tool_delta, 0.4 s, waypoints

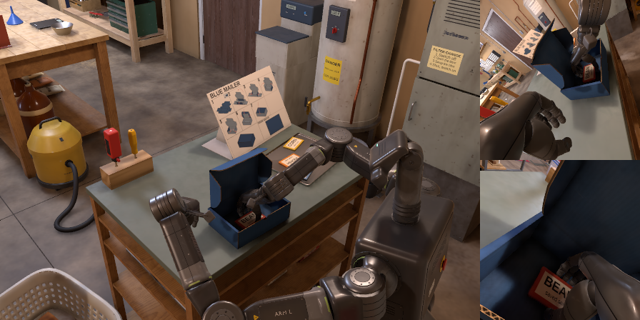R 47 995 1135, -2 100 2, -68 -3 73, 55, tips 15 10 125, 21 81 125, 4 80 126, -12 78 121, -27 77 109. L -131 867 941, -3 99 12, -26 11 -96, 24, tips 15 -27 125, 21 -66 126, 4 -66 126, -13 -67 122, -28 -69 109. Base. Camera 1874, 1 55 83, 100 -2 0

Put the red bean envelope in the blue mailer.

R500500500500500500519t500489500i500513500m500513500r500515500l500517499 L500500500500500500501t500500500m500499500l500500500 B500500500
